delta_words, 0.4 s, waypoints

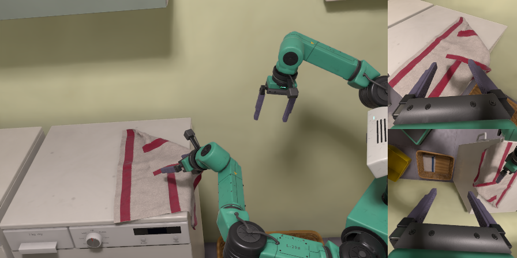R 180 720 1110, -21 97 13, -98 -20 -6, 80. L -133 865 1090, -57 55 61, 73 0 69, 80. Camera 1799, -5 56 83, 100 8 0

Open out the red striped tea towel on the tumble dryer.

R left 63 down 31 away 11 tipnear 3 cw 23 tipleft 13 L left 110 down 9 near 100 ccw 13 open 1
